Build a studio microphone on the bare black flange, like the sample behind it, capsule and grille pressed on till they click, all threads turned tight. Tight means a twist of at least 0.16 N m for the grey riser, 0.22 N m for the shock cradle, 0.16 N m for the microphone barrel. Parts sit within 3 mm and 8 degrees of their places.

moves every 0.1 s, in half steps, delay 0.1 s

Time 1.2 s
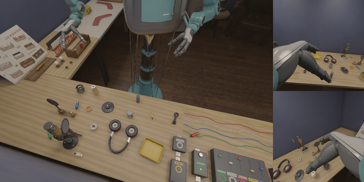C553 R407609415538563432412504453096t515488623i521606624m504606625e395512456 L549610407426564481489516598096t515512623i521394624m504394625e627593497

hold
R499498492498500501500t500506501i500494501m500494500 L506494498497502497500t500494501i500506501m500506500
R498494479493498503500t500511501i500489501m500488500 L516486492493504492500t500489501i500511501m500512500
R496488457486496508500t500511501i500488501m500488500 L531472481487508484500t500489501i500512501m500512500
R492482432479492513500t500512500i500489500m500488500 L549458472478514472500t500488500i500511500m500512500
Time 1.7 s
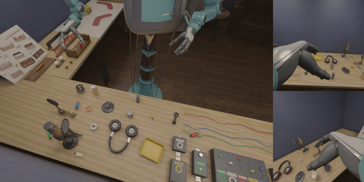C553 R406608412538561431412501453085t515496624i521596626m504597625e394513457 L551608406428567480492520598085t515504624i521404626m504403625e629592496

R490478409472492515500t500512500i500489500m500488500 L567444463473520463500t500488500i500511500m500512500
R488474393467492520500t500512500i500490500m500488500 L579432454470524456500t500488500i500510500m500512500
R487470385463492521500t500507500i500494500m500493500 L584426452470526452500t500493500i500506500m500507500
R488470382462492524500t501514499i500492499m500496499 L586426451471528449500t500486499i500508499m500504499
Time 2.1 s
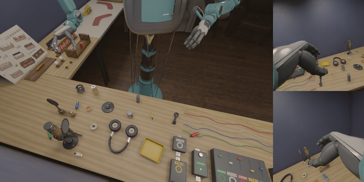C553 R404603391536550421416480449057t515510624i521583626m504583625e393518458 L566596398446580475515538591057t515490625i521417626m504417625e644578485

R486472383462494524500t500501500i500498500m500498500 L586428451474532450500t500499500i500502500m500502500
R486470383462494524500t499500500i500499500 L586428451476532449500t500501500i500501500m500501500
R487470385465496525500t501518497i500486498m500492499 L588426450478532449500t501482497i500514498m500508499
R489470386465498527500t500501500i500498500m500498500 L586426451481534447500t500499500i500502500m500502500
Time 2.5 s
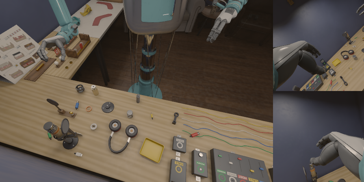C553 R401596366533532411425452454049t515515624i521579625m504580625e391536461 L586581387472590468549542576049t515485624i521421625m504420625e656553477

R501470399470496533500t501510498i500493499m500495499 L577430455485532450500t500489498i500507499m500505499
R519468417479494540500t499491501i500506501m500502501 L566440461489530455500t499508501i500494501m500498501
R544464448490490551500 L553454470493524466500
R569462479503486563500 L536470482495514476500t500508501
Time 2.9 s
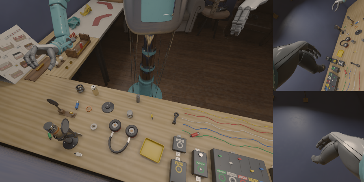C553 R403588346530524408443427463039t515521624i521574625m504576625e396556457 L603567378496593462577527558038t515478624i521426625m504424625e657546471

R589460503513480572500 L518484491497508486500
R599458517519472576500 L507494497
R605458521521466575500
R607458520523462575500
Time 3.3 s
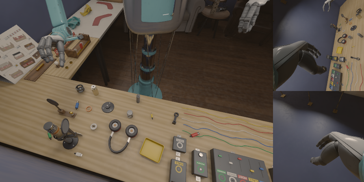C553 R421581347525547416493414450046t515516624i521577626m504578626e393545457 L606564376501592461582522553045t515484624i521423626m504422625e656544467

R607458520526456571500
R607458520526450567500
R602460520526450561500
R596464520526450554500
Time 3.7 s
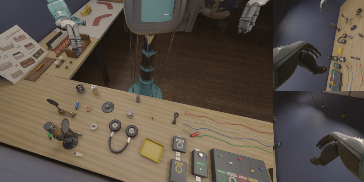C553 R443573351519572434551435444046t515516624i521577626m504578626e392533458 L606564376501592461582522554046t515484624i521423626m504422625e656544467

R594466519527450547500
R588468517527450541500
R574474514525456535500
R554482511518466525500
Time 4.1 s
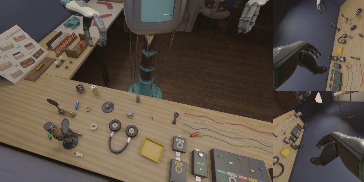C553 R461566356511588454585468459046t515516624i521577626m504578626e397546447 L606565376501592461582522554046t515484624i521423626m504422625e656544467

R533488508512478515500
hold
R503500503503498501500
hold
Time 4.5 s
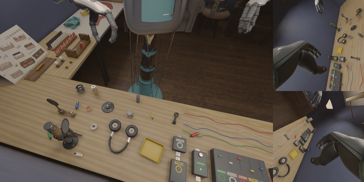C553 R468564357508592462593479469046t515516624i521577626m504578626e403550436 L606565376501592461582522554046t515484624i521423626m504422625e656544467

hold
hold
R500506500 L500506500e497514497
R498514501e498512501 L500514500e497522497
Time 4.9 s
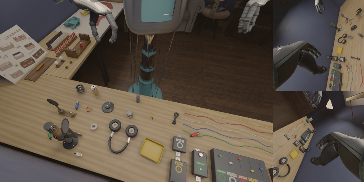C553 R468565357508592462593479469046t515516624i521577626m504578626e404550436 L606565376501592461582522554046t515484624i521423626m504422625e656544467

R497522499e500524500 L500522500e499530496
R499530498e501536497 L500528500e499536496
R502538499e501544497 L500536500e499544496
R502544499e501550497 L500544500e499552496
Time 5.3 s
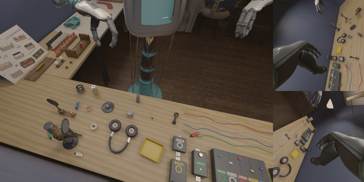C553 R467570357508592462593479469046t515516624i521577626m504578626e403554436 L606570376501592461582522554046t515484624i521423626m504422625e655551467

R500550500e502554499 L500550500e499556496
R500558500e501556502 L499558498e497556499
R500554500e501550502 L499554498e499552498
R500546500e500546500 L500546500e499548498
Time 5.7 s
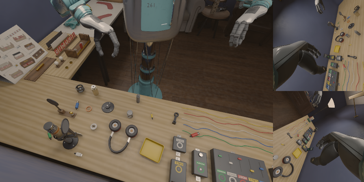C553 R468582357508592462593479469046t515516624i521577626m504578626e404566435 L606582375501592461582522554046t515484624i521423626m504422625e655562467

R500542500e499544498 L500542500e501544497
R500544500e499546498 L500542500e501546497
R500544500e499546498 L500544500502500499500e500548496
R500546500e499546498 L500546500e501548497
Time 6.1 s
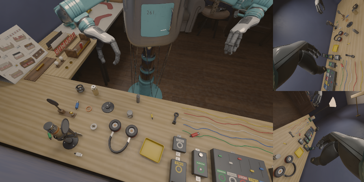C553 R468591357508592462593479469046t515516624i521577626m504578626e404575435 L606591375501592461582522554046t515484624i521423626m504422625e655572466

R500546500e499546498 L500546500e501548497
R500544500e499546498 L500544500e502548499
R500544500e499546498 L500544500e502546499
R499542498e499544498 L500544500e502546499
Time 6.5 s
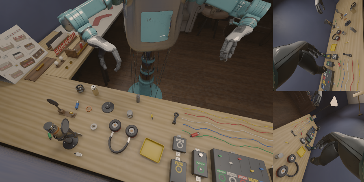C553 R468601357508592462593479469046t515516624i521577626m504578626e403585435 L606601376502592462582521554046t515484624i521423626m504422625e655583466

R499540498e499542496 L500542500e502544499
R500542500e499542498 L500542500e502544499
R500542500e497542499 L500540500e502542499
R500540500e497540499 L500540500e503542497
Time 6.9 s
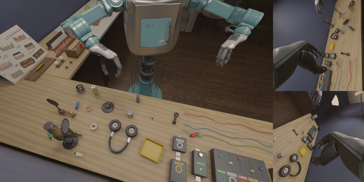C553 R468610357508592462593479469046t515516624i521577626m504578626e403595435 L606610376502592462582521554046t515484624i521423626m504422625e656592466

R500542500e497542497 L501542497e503544497
R500544500e499544496 L501544497e503546497
R500544500e499544496 L500544500e504546499
R500546500e497544499 L501546502e504546499
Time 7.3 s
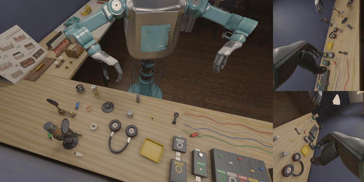C553 R468619357508592462593479469046t515516624i521577626m504578626e403604434 L606619375502592462582521554046t515484624i521423626m504422625e656601465

R500546500e497544499 L500546500e504546499
R500542500e497542497 L500542500e503544497
R500542500e497542497 L500542500e504544499
R500544500e497542497 L500544500e504544499
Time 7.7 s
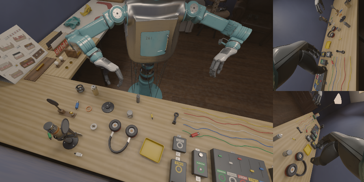C553 R468628357508592462593479469046t515516624i521577626m504578626e402613434 L606628375502592462582521554046t515484624i521423626m504422625e657611465

R500544500e497542497 L500542500e504544499
R500542500e497540497 L500542500e504544499
R500538500e497538497 L500538500e504540499
R500530500e496534495 L500530500e505536496
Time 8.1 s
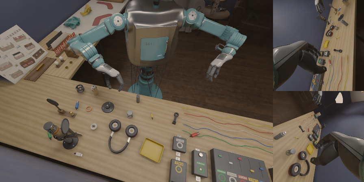C553 R468637357508592462593479469046t515516624i521577626m504578626e401622434 L606637375502592462582521554046t515484624i521423626m504422625e658620464

R499520503e496528495 L498522501e503530497
R501512502e499518498 L498512501e503522497
Re500506500 L501504502e500510500
L501502502500500500500
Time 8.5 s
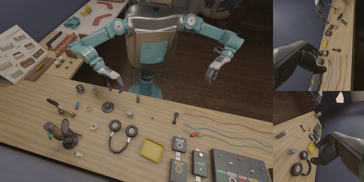C553 R468641357508592462593479469046t515516624i521577626m504578626e400628433 L606641376502592461582521554046t515484624i521423626m504422625e658627463

L500502500
hold
hold
B500499499
B503493492
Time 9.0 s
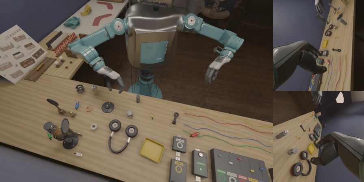C553 R468641357508592462593479469046t515516624i521577626m504578626e400628433 L606641376502592461582521554046t515484624i521423626m504422625e658627463

B509482478
B514469462
B518457449
B521449440
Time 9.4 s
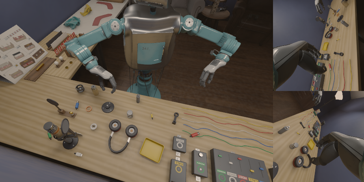C553 R453641357506592461591479463046t515516624i521577626m504578626e390628437 L593641367499592461585521548046t515484624i521423626m504422625e650627451

B522446435
B522446435
B521449439
B519456447
